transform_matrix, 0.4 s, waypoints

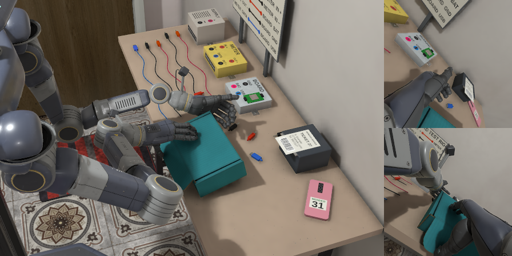R 460 64 65, 51 5 -86, 86 7 51, 96, tips 14 -11 123, 21 108 123, 4 112 124, -13 107 122, -28 105 102. L 644 87 98, 48 -86 -15, -81 -50 31, 0, tips 60 -94 84, 22 -56 115, 5 -57 122, -12 -54 116, -33 -63 105. Base. Camera 202 -977 1118, 21 70 -68, 96 -29 0
right matrix: -0.087 0.859 0.505 0.460 0.996 0.074 0.046 0.064 0.002 0.507 -0.862 0.065; gripper: 0.096; thumb: 0.014 -0.011 0.123; index: 0.021 0.108 0.123; middle: 0.004 0.112 0.124; ring: -0.013 0.107 0.122; little: -0.028 0.105 0.102
left matrix: 0.342 -0.808 0.480 0.644 0.024 -0.504 -0.864 0.087 0.939 0.307 -0.153 0.098; gripper: 0.000; thumb: 0.060 -0.094 0.084; index: 0.022 -0.056 0.115; middle: 0.005 -0.057 0.122; ring: -0.012 -0.054 0.116; little: -0.033 -0.063 0.105
base: 0.000 0.000 0.000

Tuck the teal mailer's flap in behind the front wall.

right matrix: -0.082 0.858 0.507 0.486 0.997 0.071 0.041 0.066 -0.001 0.508 -0.861 0.074; gripper: 0.095; thumb: 0.016 -0.009 0.124; index: 0.021 0.104 0.124; middle: 0.004 0.102 0.126
left matrix: 0.342 -0.807 0.480 0.645 0.024 -0.504 -0.864 0.087 0.939 0.307 -0.153 0.098; thumb: 0.061 -0.093 0.084; index: 0.022 -0.057 0.115; middle: 0.005 -0.058 0.122; little: -0.032 -0.060 0.104
